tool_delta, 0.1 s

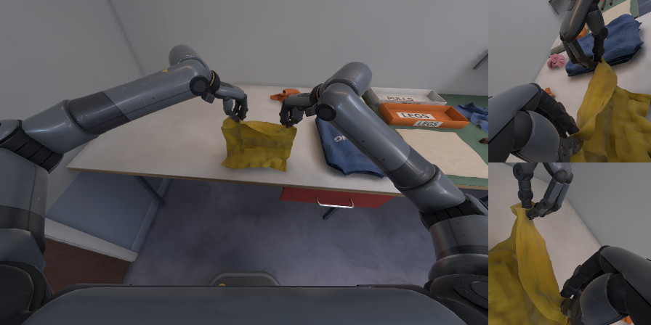R 151 365 455, -4 100 7, -53 -8 84, 0, tips 17 46 120, 24 58 125, 6 58 124, -13 52 121. L -25 352 473, 7 100 3, -84 8 -53, 0, tips 18 -44 121, 25 -59 125, 6 -57 125, -13 -51 121. Base. Head 0 52. Camera 1358, 0 78 62, 100 0 0

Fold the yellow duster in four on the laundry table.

R482521525501500500500t505527484i498478490m500489495r500500500 L475483526499499500500t504472485i498524489m500512495r500499500 E501500
